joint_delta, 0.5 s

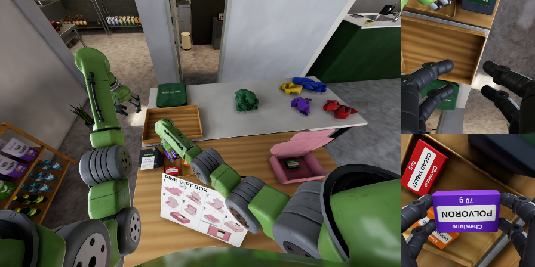R joints -34 31 31 23 36 -102 33, 531 130 885, -4 6 -100, 84 54 0, 79, tips 18 -50 147, 18 46 146, -18 46 147, -18 -49 147. L joints 8 17 83 27 62 -148 -27, 615 263 1202, 24 0 -97, -17 98 -4, 36, tips 18 26 146, 18 -26 146, -18 -26 147, -18 26 146. Torso joints 807. Base. Camera 108 -7 1645, 59 -7 -81, -12 -99 0

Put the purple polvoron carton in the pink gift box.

R592294759579599296456485t500509500i500486500m500487499r500514500 L500501499500499501499501t500500500i500500500m500500500r500500500 B500500500
